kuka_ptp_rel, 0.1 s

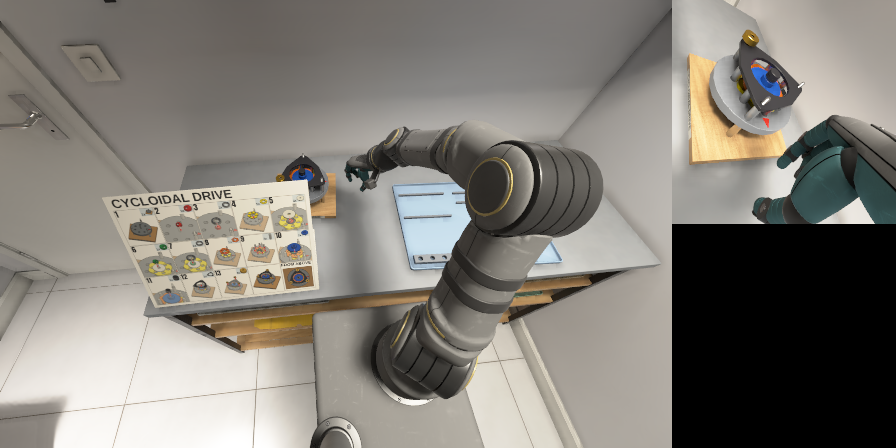R joints 38 20 37 113 30 25 -66, 505 43 134, 1 0 -100, 81 59 1, 21, tips 13 16 104, 13 62 105, 6 36 62. Torso joints 530. Base. Head -6 57. Camera 10 151 690, 55 -6 -83, -10 -99 0

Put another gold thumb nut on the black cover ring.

PTP_REL {A1 3.99, A2 -0.54, A3 0.46, A4 1.82, A5 2.66, A6 -0.20, A7 -3.35}
GRIP(21.2)
